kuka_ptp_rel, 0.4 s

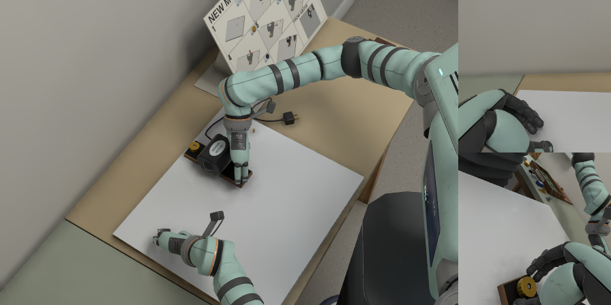R joints 35 53 -30 91 119 -90 -43, 452 -242 48, 0 0 -100, -6 100 0, 33, tips 13 16 104, 20 62 105, 5 62 105. L joints 58 20 -63 71 32 -41 105, 586 -67 33, 6 -62 -78, -100 -8 -2, 20, tips 12 -23 104, 17 -55 105, 3 -56 105. Torso joints 225. Base. Camera 393 618 1336, 6 -58 -82, -99 -10 0

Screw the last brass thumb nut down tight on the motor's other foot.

R: PTP_REL {A1 -0.01, A2 -0.11, A3 -0.04, A4 -0.13, A5 -0.10, A6 0.05, A7 -0.10}
R: GRIP(23.5)
R: SET_thumb({thumb_x -0.2, thumb_y 5.0, thumb_z -0.1})
R: SET_index({index_x 0.1, index_y -4.7, index_z -0.1})
R: SET_middle({middle_x 0.0, middle_y -5.2, middle_z -0.1})
L: GRIP(29.3)
L: SET_middle({middle_x 0.0, middle_y -1.4, middle_z -0.1})
